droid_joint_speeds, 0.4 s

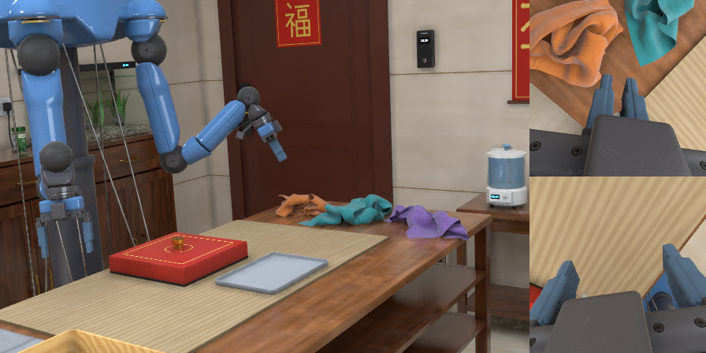R joints 35 -1 120 0 -110 17, 373 -425 948, 12 -9 -99, -79 -61 -4, 94. L joints 35 2 130 0 -106 -2, 413 454 1036, 35 26 -90, 55 -83 -2, 13. Torso joints 747. Base. Camera 1698 -1468 1386, -57 80 -18, 82 57 -6

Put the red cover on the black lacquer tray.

done
